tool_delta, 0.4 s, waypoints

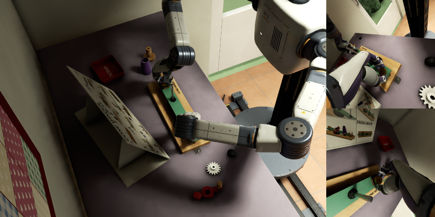R -63 1171 1027, 11 99 9, -86 5 51, 22, tips 15 28 125, 24 66 125, 7 64 126, -10 40 66, -22 39 59. L 43 1181 773, 0 100 0, -15 0 -99, 22, tips 15 -27 124, 24 -65 126, 6 -65 125, -10 -40 66, -21 -39 59. Base. Camera 1252, -5 80 60, 100 6 0

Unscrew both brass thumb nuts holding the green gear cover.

R500499501497499477482t502522492i498488497m499490495r500500495l501500497 L500500500500500476481t503472490i497518494m499516494r500500495l501500496 B500500500
